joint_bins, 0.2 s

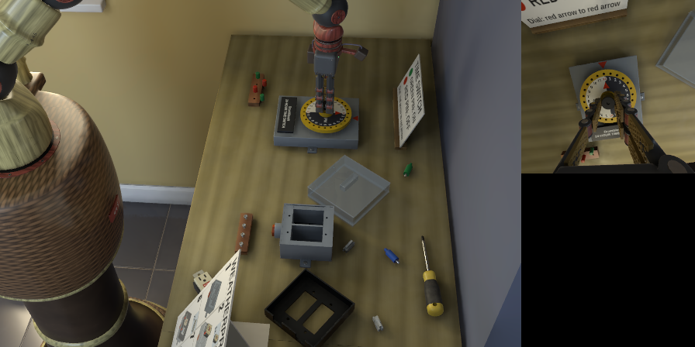R joints -35 54 22 60 0 44 -140, 635 419 954, 0 0 -100, -10 -100 0, 26. Torso joints 424. Base. Camera 699 -813 2055, -13 66 -74, 99 14 -5

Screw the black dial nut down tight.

128 127 128 129 128 128 149 33 128 128 128 128
